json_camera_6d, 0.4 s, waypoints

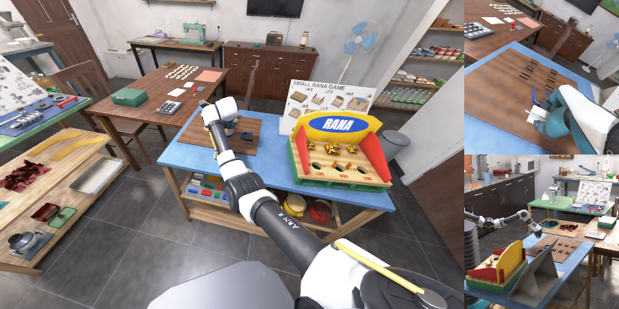R -49 -114 780, -23 66 71, 27 -66 70, 3, tips 15 33 124, 16 57 125, 7 45 63, -10 41 56, -22 42 51. Base. Head -17 41. Camera 1375, 3 -69 -72
{"arm": {"position": [-0.049, -0.114, 0.780], "rotation": [-0.935, -0.354, 0.021, 0.266, -0.663, 0.700], "gripper": 0.003, "thumb": [0.015, 0.033, 0.124], "index": [0.016, 0.057, 0.125], "middle": [0.007, 0.045, 0.063], "ring": [-0.010, 0.041, 0.056], "little": [-0.022, 0.042, 0.051]}, "base": [0.000, 0.000, 0.000], "head": [-0.302, 0.711]}

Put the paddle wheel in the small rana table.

{"arm": {"position": [0.027, -0.159, 0.724], "rotation": [-0.982, -0.186, -0.029, 0.094, -0.618, 0.781], "gripper": 0.000, "thumb": [0.017, 0.045, 0.120], "index": [0.018, 0.045, 0.121], "middle": [0.007, 0.045, 0.062], "ring": [-0.010, 0.043, 0.056], "little": [-0.021, 0.041, 0.051]}, "base": [0.000, 0.000, 0.000], "head": [-0.302, 0.711]}
